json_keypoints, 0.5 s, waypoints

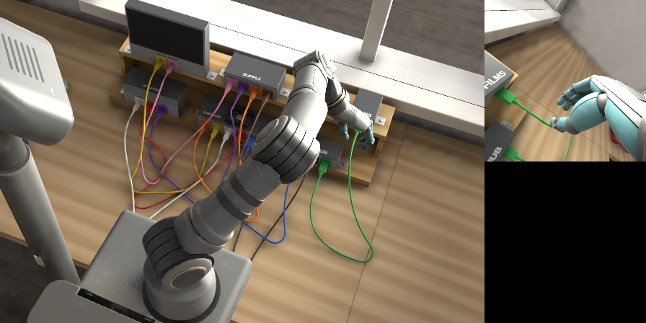R 517 -194 970, 5 -4 -100, -7 -100 4, 21, tips 13 23 105, 20 56 105, 5 57 105. Base. Camera -395 -268 2160, 53 19 -83, 39 -92 4
{"arm": {"points": [511.0, -189.2, 1090.1, 518.2, -173.4, 969.5, 515.2, -214.4, 971.0], "thumb": [12.9, 22.6, 104.7], "index": [20.1, 56.0, 105.4], "middle": [5.5, 56.7, 104.9]}, "base": [0.0, 0.0, 0.000]}

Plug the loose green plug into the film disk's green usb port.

{"arm": {"points": [481.2, -191.6, 1135.7, 489.1, -159.0, 1014.9, 483.6, -231.4, 1016.9], "thumb": [12.8, 5.0, 104.8], "index": [20.1, 72.8, 105.4], "middle": [5.5, 73.0, 104.9]}}
